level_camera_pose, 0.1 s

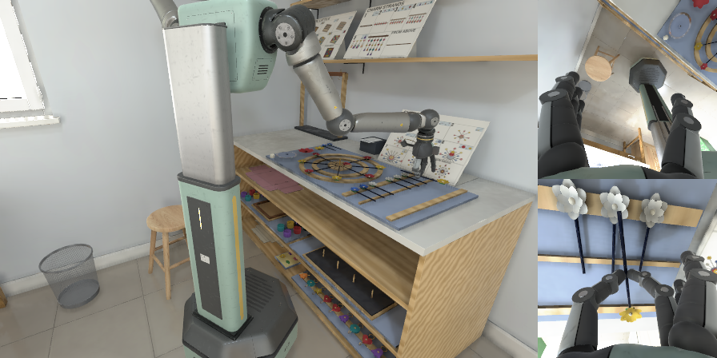R 626 441 1099, 8 99 7, 77 -11 63, 0, tips 0 -11 144, 23 80 144, 0 7 147, -23 79 145. L -220 -7 1556, 0 100 0, 85 0 -53, 126, tips 0 76 145, 23 -74 147, 0 -74 147, -23 -74 147. Base. Camera 1308, -1 38 92, 100 2 0
R657610525508599507577489563000t500500500i500500500m500500500r500500500 L445498639500600500585500447126t500500500i500500500m500500500r500500500 B500500500

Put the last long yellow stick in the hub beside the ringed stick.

R649610535505599509558490581000t500506498i500499501m500490495
